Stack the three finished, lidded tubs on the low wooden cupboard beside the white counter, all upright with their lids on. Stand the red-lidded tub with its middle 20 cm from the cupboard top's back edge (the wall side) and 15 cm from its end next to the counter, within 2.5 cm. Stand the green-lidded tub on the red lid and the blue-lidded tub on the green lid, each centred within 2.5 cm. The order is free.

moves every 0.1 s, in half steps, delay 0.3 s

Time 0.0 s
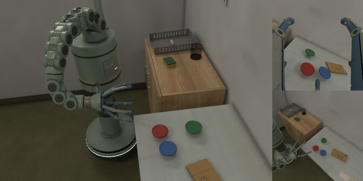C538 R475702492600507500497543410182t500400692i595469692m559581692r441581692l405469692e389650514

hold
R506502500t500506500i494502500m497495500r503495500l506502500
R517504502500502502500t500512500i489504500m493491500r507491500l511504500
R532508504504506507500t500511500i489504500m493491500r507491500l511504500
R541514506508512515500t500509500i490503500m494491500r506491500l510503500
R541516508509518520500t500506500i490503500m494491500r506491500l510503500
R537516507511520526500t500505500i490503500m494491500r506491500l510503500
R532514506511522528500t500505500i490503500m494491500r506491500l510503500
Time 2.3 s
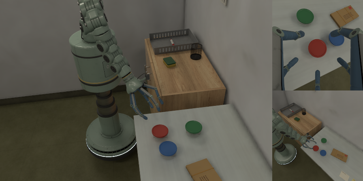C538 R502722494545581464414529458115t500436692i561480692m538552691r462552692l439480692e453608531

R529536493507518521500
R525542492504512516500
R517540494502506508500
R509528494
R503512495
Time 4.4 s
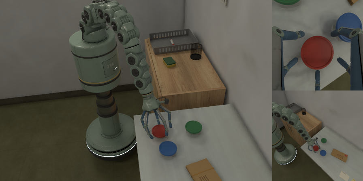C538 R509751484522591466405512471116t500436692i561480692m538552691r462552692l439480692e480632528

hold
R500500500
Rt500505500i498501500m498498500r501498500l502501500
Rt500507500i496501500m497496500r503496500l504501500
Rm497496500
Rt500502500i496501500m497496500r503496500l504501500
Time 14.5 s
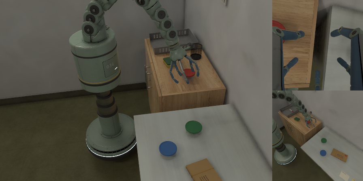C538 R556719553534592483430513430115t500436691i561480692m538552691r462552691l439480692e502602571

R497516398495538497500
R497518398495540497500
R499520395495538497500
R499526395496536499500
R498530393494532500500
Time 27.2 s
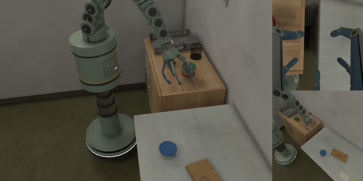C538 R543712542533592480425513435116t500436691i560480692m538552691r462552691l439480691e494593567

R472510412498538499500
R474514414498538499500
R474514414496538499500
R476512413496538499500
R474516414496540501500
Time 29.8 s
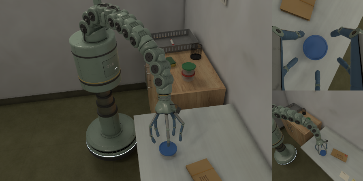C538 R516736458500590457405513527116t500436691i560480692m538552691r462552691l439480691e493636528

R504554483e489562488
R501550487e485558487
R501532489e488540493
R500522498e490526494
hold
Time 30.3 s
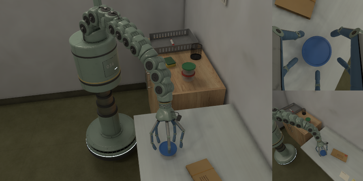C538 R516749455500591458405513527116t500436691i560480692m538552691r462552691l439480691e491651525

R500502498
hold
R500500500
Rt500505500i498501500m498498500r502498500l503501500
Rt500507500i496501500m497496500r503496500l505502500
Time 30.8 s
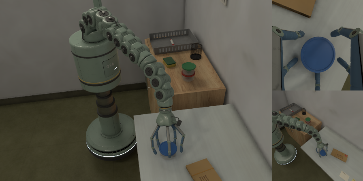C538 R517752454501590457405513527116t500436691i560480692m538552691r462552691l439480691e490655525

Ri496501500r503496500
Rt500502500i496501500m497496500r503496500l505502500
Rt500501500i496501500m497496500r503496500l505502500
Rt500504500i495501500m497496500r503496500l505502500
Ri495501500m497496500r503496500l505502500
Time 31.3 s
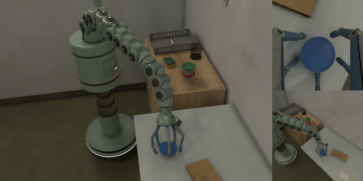C538 R517752454501590457405513527105t500442691i557481692m535548691r465548691l444482691e490654525

Rt500505500i495502500m497496500r503496500l505502500
Rt500505500i495502500m497496500r503496500l505502500
Rt500505500i495502500m497496500r503496500l505502500
Rt500505500i495502500m497496500r503496500l505502500
Rt500505500i500500499m497496500r503496500l500500501
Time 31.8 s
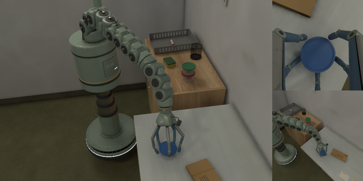C538 R517752454501590457405513527092t500447691i550484692m531542691r469542691l451484691e490654525

Rt500501500i498500500m499499500r501499500l501500500
Rt500505499i491503499m496494499r504494499l508503499
Rt500510499i484505498m492489498r508489498l515505497
Rt500513498i482506497m490485497r510486497l518506497
Rt500512498r510486497
hold
Rm491487497l516505497
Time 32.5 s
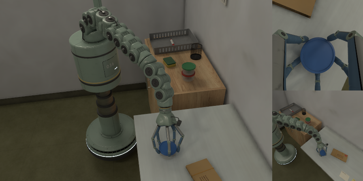C538 R517752454501590457405513527082t500452691i548485691m528538691r472538691l455485691e490654525

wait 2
R500490500
R500478502
R505460511
R509448527
R517442551
R524440572
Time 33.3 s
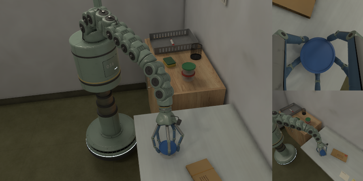C538 R517749454501590457405514526082t500452691i548485691m527538691r472538691l455485691e491648525

R530444587500494502500
R533450593500488502500
R530456598502482501500
R531462599502474501500
R531466599502468501500
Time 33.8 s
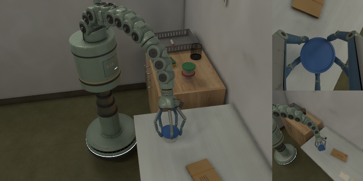C538 R523734472502590456404514523082t500452691i548485691m527538691r472538691l455485691e497624537

R532468595502464501500
R529472594502462501500
R533472591502460501500i483505498m492487497r509487498l517504497
R531476591502460501500i483504498m492487497r509487498l517504497
R531476591502460501500i483504497m492487497l517504497
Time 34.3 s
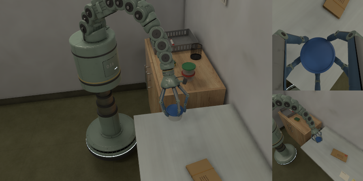C538 R532723497514590458401514496082t500452691i548485691m527538691r472538691l455485691e500609554

R533478591502460501500i482505497m492487497l517504497
R533478591502460501500i481505497m492487497l517504497
R531480591502460500500i482505497m493487497l517504497
R531480591502460500500i483504497m495490498r509487497l515503497
R533480591502460501500i483504497m495490498l515503497
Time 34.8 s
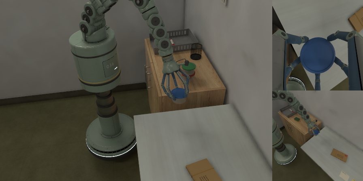C538 R541717522527590465409512461081t500452691i548485691m527537691r472538691l455485691e500599568

R535480590502458501500i483504497m495490498r509486497l516503497
R533484591502460501500i483504498m495490499r509486498l516503497
R531484591502460500500i483503498m495490499r509486498l516503497
R533484593502460500500i483503498m495490499r508486498l516503497
R534484595500462502500i483503497m495490498r508486497l516502497
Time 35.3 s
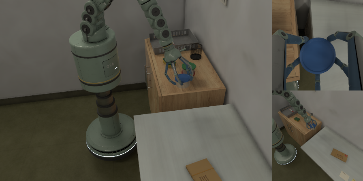C538 R550711548537590478429512431080t500453691i547485691m526536690r473538691l456486691e499593577

R535488600500468502500i482503497m495490498r508486497l516502497
R536490602502474500500i482503497m495490498r508486497l516502497
R532496597502482500500i482503497m495490498r508486497l516502497
R530502587502490500500t500512498i482503497m495490498r508486497l516502497
R526510572502494500500i482503497m495490498r508486497l516502497
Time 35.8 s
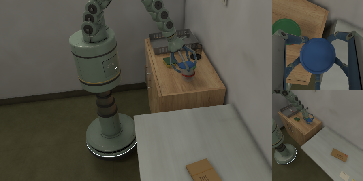C538 R560707574542590491455512412080t500453691i547485691m526536691r473538691l456486691e500591584

R519516553i482503497m495490498r508486497l516502497
R511518528i482503497m495490498r508486497l516502497
R504516509i482503497m495490498r508486497l516502497
R500510500i482503498m495490499r508486498l516502498
Ri482503498m495490499r507486498l516502498
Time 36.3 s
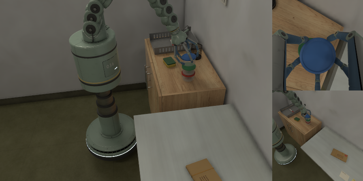C538 R566710594542591495462513409079t500453691i547485691m526536691r473538691l456486691e507593597

Ri482502497m495491498r507486497l516502497
Ri482502497m495490498r507486497l516502497
Ri482502497m495490498r507486497l516502497
Ri482502497m496491498r507486497l516502497
R502500501500500502500i482502497m496491498r507486497l516502497
R504502501501500504500i482502498m496491499r507486498l516502497
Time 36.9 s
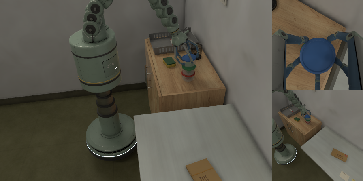C538 R567711594543590495462513409080t500453691i547485691m526536691r473538691l456486691e507594597

R504506499503500505500i482502498m496491499r507486498l516502497
R500510500504500507500i482502498m496491499r507486498l516502497
R500510500504500507500i482502497m496490498r507486497l516502497
R502508500504500507500i482502497m496490498r507486497l517502497
R500508498501500506500i482502497m496491498r507486497l517502497
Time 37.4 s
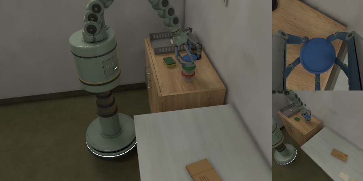C538 R567713595539592497461514409080t500453691i547485692m526536691r472538691l456486691e507597592

R498508500i482502498m496491499r507487498l517502497
R500508500i482502498m496491499r507487498l517502497
R500508500500502500500i482502498m496491499r507487498l517502497
R501508498t500513498i481502497m496491498r506487498l517501497
R500500500i481502497m496490498r506487498l516501497
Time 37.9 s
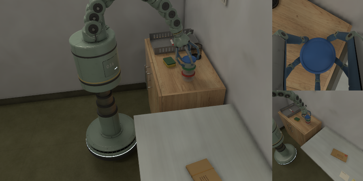C538 R567715595535594499461514409080t500453691i547485692m526536691r473538691l456486691e507600590

R500498500i481502497m496491498r506487498l516501497
Rt500511498i481502497m496491498r506487497l516501497
Ri481502497m496491498r506487497l517501497
Ri481502497m496491499r506487498l517501497
Rt500512498i481502497m496491499r506487498l517501497
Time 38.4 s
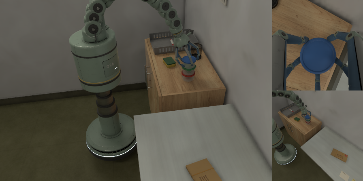C538 R567715595535594499460514409079t500453691i547485691m526536691r473538691l457486691e507600590

Rt500506499i490501499m498495499r503493499l508501499
Rt500499500i500500501m500500499r500499500l500500501
Ri501500500m501501500r499501500l499500500
Rt500499500i501500500r499501500l499500500
Rt500499500i502499499m501502500r499502500l498499499
Rt500497500i502499500m502502500r498502500l498499500
Rt500492500i507498500m506508500r495507500l492497500
Rt500492500i507498500m506508500l491497500
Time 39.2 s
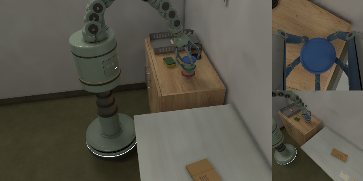C538 R567715595535594499460514409084t500451691i549484692m527538691r471540691l454485691e507600590

Rt500494500i504499499r496505500l493498500
Rm502503500
hold
hold
hold
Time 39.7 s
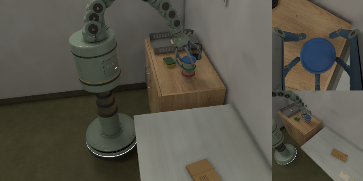C538 R567715595535594499460514409103t500442691i555482691m534547691r466547691l445482691e507600590

hold
R498490500t500495500i505498500m503505500r497504500l495498500
R496478499t500490500i510497500m506509500r494508500l490497500
R492458500
R488440501
R486422501
R488416501
R494420501
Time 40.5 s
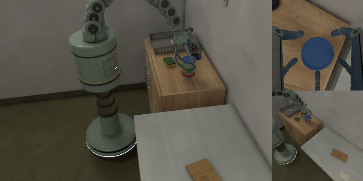C538 R566708595536593499460514409122t500432691i564479691m540555691r461554691l436479691e503594589

R496432501
R500450502
R502470501500500502500
R502488500
hold
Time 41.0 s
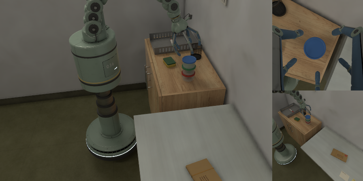C538 R564688595536593499461514409123t500432691i565479691m540555691r460555691l436479691e494582587

hold
hold
hold
hold
hold
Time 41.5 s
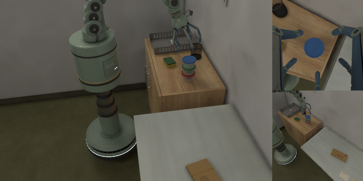C538 R564685595535594499460514409123t500432691i565479691m540555691r460555691l436479691e494582587

hold
hold
hold
hold
hold
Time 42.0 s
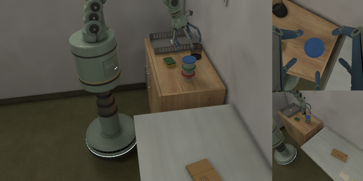C538 R564685595535594499460514409123t500432691i565479691m540555691r460555691l436479691e494582587

hold
hold
hold
hold
hold
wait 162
done
